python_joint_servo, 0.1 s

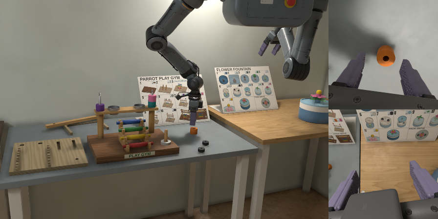R joints -6 -8 6 139 22 -107 -48, 408 -257 435, 47 17 -87, 34 -94 0, 94. L joints 42 31 -94 81 -51 -34 19, 341 167 72, 0 0 -100, 94 -33 0, 64. Torso joints 739. Base. Camera -1279 653 615, 94 -19 -28, -19 -98 3
right.servo_j([-0.104, -0.141, 0.103, 2.431, 0.384, -1.866, -0.841])
right.gripper.move(0.094)
left.servo_j([0.734, 0.546, -1.641, 1.406, -0.884, -0.587, 0.331])
left.gripper.move(0.064)
torso.move(0.739)
base.move(0.000, 0.000, 0.000)

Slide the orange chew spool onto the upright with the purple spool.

right.servo_j([-0.104, -0.143, 0.104, 2.431, 0.385, -1.866, -0.843])
left.servo_j([0.730, 0.514, -1.642, 1.364, -0.871, -0.584, 0.320])
